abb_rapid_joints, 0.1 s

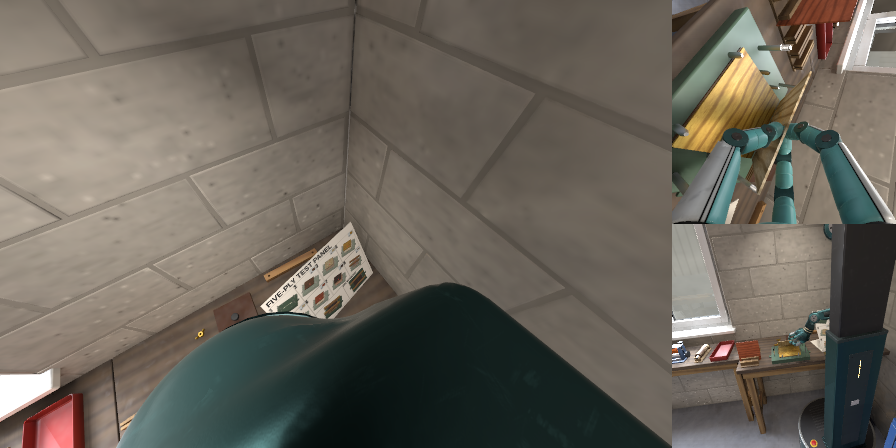R joints -61 -31 105 11 -48 35, 237 216 132, 67 54 -51, 64 -8 76, 0, tips 0 -10 152, 5 3 151, -5 3 152. Torso joints 835. Base. Camera 83 -47 968, 41 -37 -83, -66 -75 0
MoveAbsJ [-61.0,-30.6,104.9,10.6,-47.6,35.2], vmax, fine, tool0;
g_MoveTo 0.0;
Set_thumb [0.0,-9.7,152.3];
Set_index [5.4,3.1,151.2];
Set_middle [-5.4,3.1,151.6];
Set_torso [835.3];
Set_base [0.0,0.0,0.0];

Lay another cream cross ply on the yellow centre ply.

MoveAbsJ [-61.0,-30.5,104.8,10.7,-47.7,35.3], vmax, fine, tool0;
g_MoveTo 21.2;
Set_thumb [0.0,10.3,141.3];
Set_index [-16.6,-9.9,134.2];
Set_middle [16.6,-8.9,134.6];
